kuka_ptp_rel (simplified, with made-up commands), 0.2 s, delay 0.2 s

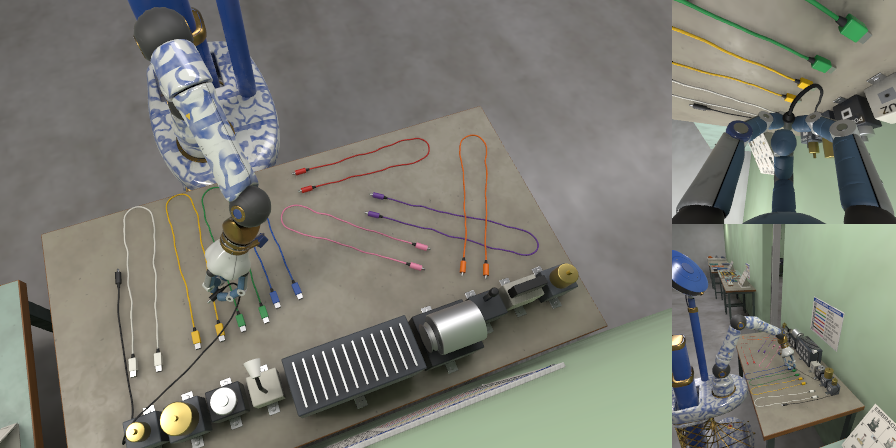R joints -2 16 8 106 -42 56 37, 537 -61 109, 24 -49 -84, 96 1 28, 14, tips 0 -8 146, 10 13 142, 18 -10 95. Torso joints 403. Base. Camera 866 69 1086, -37 15 -92, 33 94 2

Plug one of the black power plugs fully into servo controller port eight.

PTP_REL {A1 -0.01, A2 -0.41, A3 1.50, A4 0.47, A5 -0.26, A6 -3.39, A7 -5.53}
GRIP(0.0)
